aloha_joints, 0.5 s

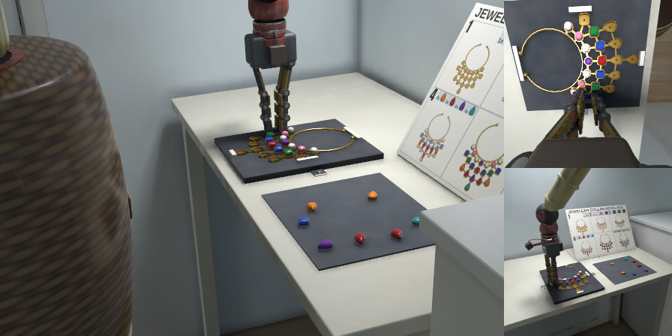R joints -36 61 24 55 0 39 135, 621 422 819, 0 0 -100, -99 16 0, 14. Torso joints 373. Camera 57 -674 1246, 39 83 -39, 90 -44 -6
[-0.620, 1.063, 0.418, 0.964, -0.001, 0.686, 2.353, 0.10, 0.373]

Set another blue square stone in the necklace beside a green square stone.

[-0.620, 1.040, 0.423, 0.981, -0.004, 0.684, 2.356, 0.22, 0.373]
